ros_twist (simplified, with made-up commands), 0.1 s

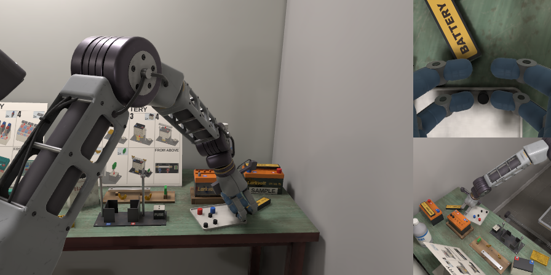R 776 532 13, 42 12 -90, 29 -96 0, 16, tips 18 -16 131, 18 16 131, -18 16 131, -18 -17 130. Camera 565 -303 454, 11 96 -25, 99 -10 4

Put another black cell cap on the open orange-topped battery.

twist: {linear: {x: 0.001, y: -0.002, z: -0.010}, angular: {x: 0.00, y: 0.00, z: 0.00}}
gripper: {position: 0.009}
thumb: {thumb_x: 0.000, thumb_y: 0.030, thumb_z: 0.000}
index: {index_x: 0.000, index_y: -0.030, index_z: 0.000}
middle: {middle_x: 0.000, middle_y: -0.030, middle_z: 0.000}
ring: {ring_x: 0.000, ring_y: 0.030, ring_z: 0.000}
